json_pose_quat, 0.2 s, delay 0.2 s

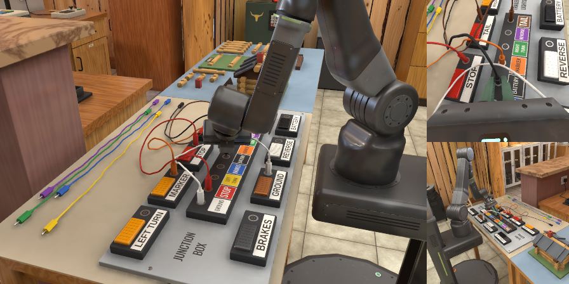R 403 37 65, 17 -62 -77, -96 -27 0, 13. Base. Camera 181 868 532, 26 -85 -46, -95 -30 0
{"arm": {"position": [0.403, 0.037, 0.065], "rotation": [0.206, 0.748, -0.569, 0.274], "gripper": 0.013}, "base": [0.000, 0.000, 0.000]}

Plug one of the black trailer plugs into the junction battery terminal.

{"arm": {"position": [0.402, 0.036, 0.056], "rotation": [0.207, 0.748, -0.569, 0.270], "gripper": 0.000}}
